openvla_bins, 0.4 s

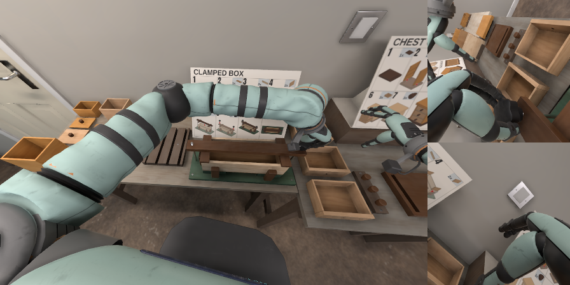R 451 -41 423, 6 1 100, 4 -100 0, 81, tips 13 -10 103, 18 89 104, 3 90 105. L 295 5 457, 6 34 94, -99 -11 10, 31, tips 13 -14 105, 17 -57 105, 3 -57 105. Base. Head 12 48. Camera 549, -3 -58 -81

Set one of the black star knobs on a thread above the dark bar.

128 128 128 128 128 128 255 128 128 128 128 128 128 128 128 128 128 128 128 128 134 134 105 128 144 131 128 118 130 127 120 130 128 128 128 128 128
